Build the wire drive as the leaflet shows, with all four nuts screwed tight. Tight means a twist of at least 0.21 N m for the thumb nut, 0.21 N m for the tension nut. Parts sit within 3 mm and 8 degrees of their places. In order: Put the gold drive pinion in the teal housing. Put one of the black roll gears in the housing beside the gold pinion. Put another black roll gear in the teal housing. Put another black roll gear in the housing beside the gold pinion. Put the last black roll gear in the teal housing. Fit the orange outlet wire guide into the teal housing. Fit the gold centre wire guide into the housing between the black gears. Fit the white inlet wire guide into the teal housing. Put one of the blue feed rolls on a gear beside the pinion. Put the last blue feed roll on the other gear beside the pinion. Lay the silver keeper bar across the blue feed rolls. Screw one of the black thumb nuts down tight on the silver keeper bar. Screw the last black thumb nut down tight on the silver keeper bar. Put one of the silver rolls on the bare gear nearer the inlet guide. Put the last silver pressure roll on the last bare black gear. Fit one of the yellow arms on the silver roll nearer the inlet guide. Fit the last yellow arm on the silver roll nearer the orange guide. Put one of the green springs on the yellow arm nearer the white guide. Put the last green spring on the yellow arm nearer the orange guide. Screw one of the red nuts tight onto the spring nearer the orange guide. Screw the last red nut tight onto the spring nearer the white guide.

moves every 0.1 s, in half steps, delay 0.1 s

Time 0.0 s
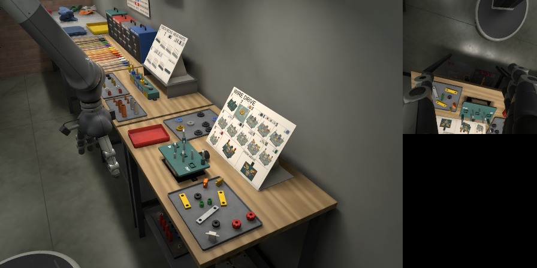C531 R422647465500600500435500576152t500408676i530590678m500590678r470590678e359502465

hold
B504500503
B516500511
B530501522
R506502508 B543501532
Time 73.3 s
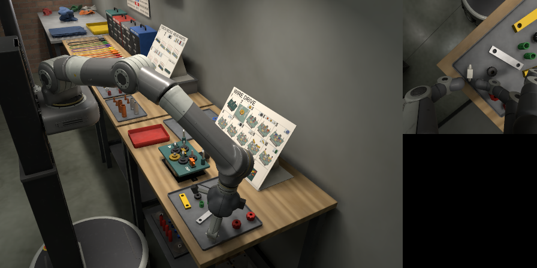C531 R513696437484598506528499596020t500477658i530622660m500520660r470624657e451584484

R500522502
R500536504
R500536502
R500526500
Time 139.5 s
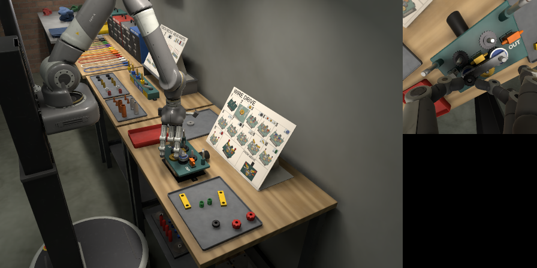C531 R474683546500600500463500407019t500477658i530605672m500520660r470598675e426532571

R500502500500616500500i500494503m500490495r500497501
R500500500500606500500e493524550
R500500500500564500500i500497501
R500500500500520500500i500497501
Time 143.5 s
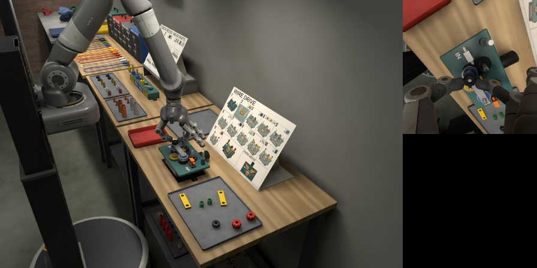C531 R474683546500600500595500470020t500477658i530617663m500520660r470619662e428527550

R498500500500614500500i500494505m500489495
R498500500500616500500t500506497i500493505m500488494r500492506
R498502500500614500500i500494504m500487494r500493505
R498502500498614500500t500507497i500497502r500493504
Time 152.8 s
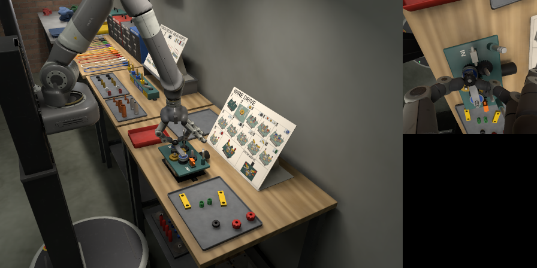C531 R474684546500600500600500510021t500477658i530620661m500521660r470621660e429527547

R498500500500608500500i500495504m500482490r500492506
R498500500500610500500t500511495i500495503r500492506
R498500500500610500500i500497502m500483491r500492506
R498500500500610500500t500510495i500498501r500492505
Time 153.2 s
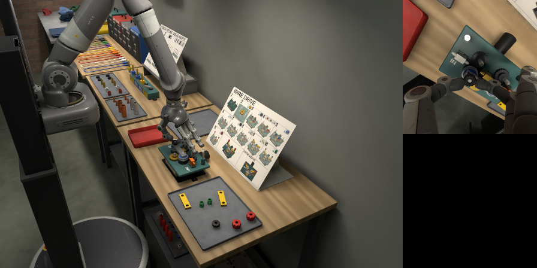C531 R474684546500600500575500434020t500477658i530609669m500521660r470613667e428528556

R498500500500610500500m500484492r500494504
R498500500498610500500t500509495i500502499r500497502
R498500500498610500500t500508496m500485493r500496502
R498500500500608500500m500486493r500498501
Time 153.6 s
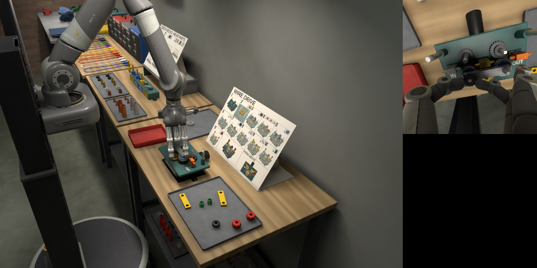C531 R474684546500600500500500400020t500477658i530605672m500521660r470606671e427530566

R498502500500608500500r500498501
R498502500498610500500i500501499r500497501
R498502500498610500500t500507496m500487493
R500500500500602500500r500497502e493524546
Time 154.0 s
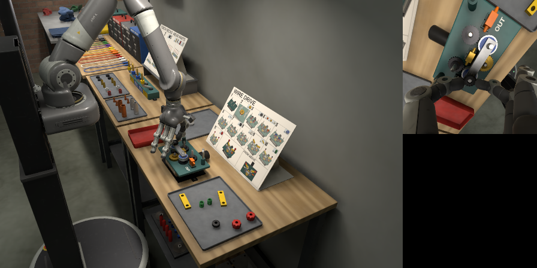C531 R474684546500600500425500434020t500477658i530606672m500521660r470602673e425535578

R500500500500562500500m500487494r500495502
Rr500496502
Rr500498501
Rr500498501
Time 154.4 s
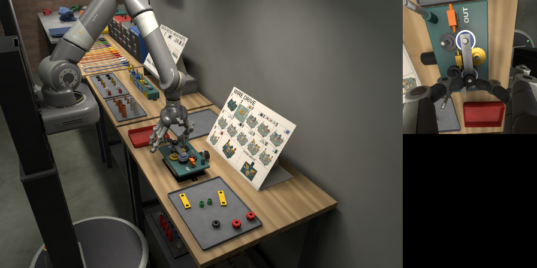C531 R474684546500600500406500467020t500477658i530603674m500521660r470597676e424537581

Rt500505497i500504498m500490495
R500500500500496500500t500502499i500502499m500497499r500499500
R500500500500492500500t500499500i500499500m500501500r500501499
R500500500500488500500t500498500i500498501m500502500
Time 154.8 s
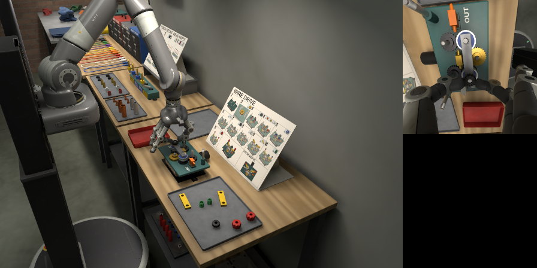C531 R474684546500600500406500465020t500477658i530605672m500521660r470596676e425536581

R500500500500476500500
R500500500500440500500i500507496r500510495
R500500500500404500500i500514490r500518489
R500500500500388500500i500516489r500519488
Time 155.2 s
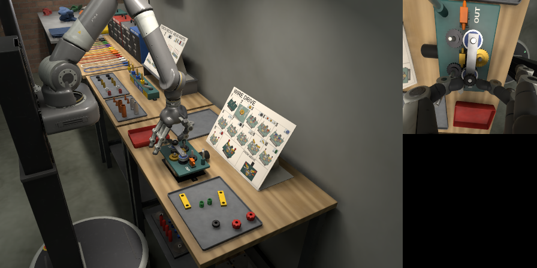C531 R474684546500600500424500435024t500476658i530607671m500522660r470602673e425533575

R500500500500386500500i500510492r500516489
R500500500500386502500i500507494r500511492
R500498500500386502500i500505496r500507494
R500498500500386500500i500506495r500504496
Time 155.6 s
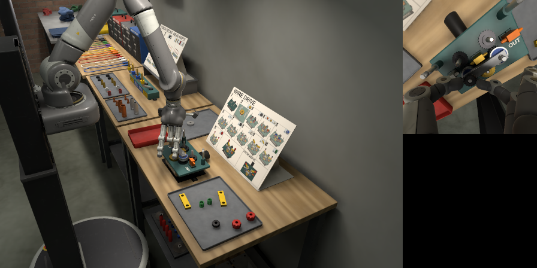C531 R474684546500600500502500400024t500475658i530615665m500523660r470621660e427530564

R498500500502386500500i500505495
R498500500502386500500i500505496
R500500498500388500500i500505496
R500500500500388500500i500504497r500501500
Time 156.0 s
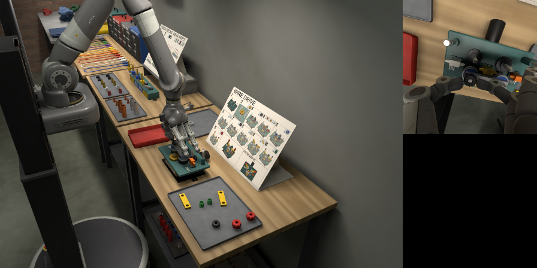C531 R474684546500600500579500438024t500475658i530618663m500523660r470624657e428527553

R500500500500394502500i500505496
R500500498500436502500
R500500500500480500500
hold
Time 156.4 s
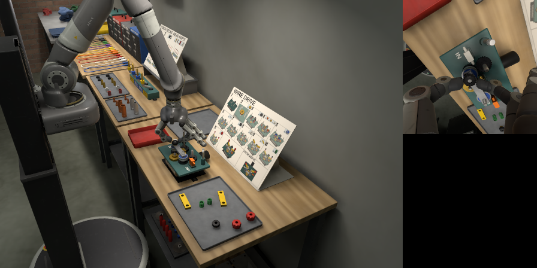C531 R474684546500600500600500496024t500475658i530624658m500523660r470625657e429527548

hold
R500500500500504500500t500504500m500495500
R500500500500506500500t500505500
R500500500500510500500m500495500
